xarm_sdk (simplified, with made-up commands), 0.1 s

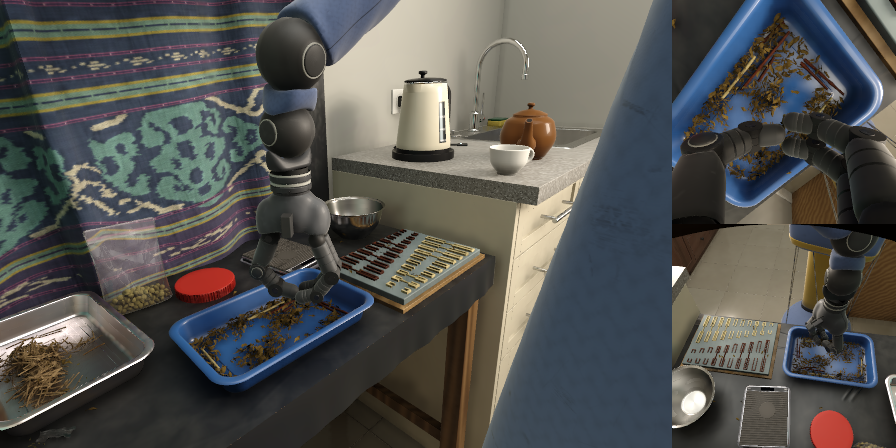R 565 108 65, 1 1 -100, -57 -82 -1, 0, tips 0 -10 159, 15 9 161, -15 9 161. Base. Camera 49 311 385, 83 -45 -34, -49 -87 -4
arm.set_servo_cartesian([564.6, 108.0, 65.1, -179.2, 0.0, -34.5])
arm.set_gripper_position(0)
arm.move_thumb(0.0, -10.2, 159.2)
arm.move_index(15.2, 8.7, 160.7)
arm.move_middle(-15.2, 8.7, 160.7)
base.move(0.0, 0.0, 0.0)

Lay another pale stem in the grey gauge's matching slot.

arm.set_servo_cartesian([561.2, 46.1, 66.0, -179.7, 0.0, -17.5])
arm.move_thumb(0.0, -7.0, 157.3)
arm.move_index(15.2, 6.6, 159.4)
arm.move_middle(-15.2, 6.1, 159.3)
